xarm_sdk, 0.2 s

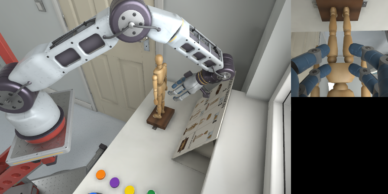R 806 56 218, -52 47 -72, -67 -75 -1, 28, tips 18 -22 146, 18 22 146, -18 22 147, -18 -22 147. Base. Camera 557 -535 774, 13 73 -67, 97 -23 -7
arm.set_servo_cartesian([805.6, 55.9, 217.9, -179.3, 44.2, -41.3])
arm.set_gripper_position(189)
arm.move_thumb(18.4, -21.9, 146.4)
arm.move_index(18.4, 22.2, 146.3)
arm.move_middle(-18.4, 22.4, 146.9)
arm.move_ring(-18.4, -22.0, 146.6)
base.move(0.0, 0.0, 0.0)

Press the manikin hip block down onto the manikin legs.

arm.set_servo_cartesian([790.6, 66.4, 218.9, -179.3, 44.2, -41.8])
arm.set_gripper_position(188)
arm.move_thumb(18.3, -22.4, 146.1)
arm.move_index(18.4, 21.9, 146.3)
arm.move_middle(-18.4, 22.3, 147.0)
arm.move_ring(-18.4, -22.6, 146.4)
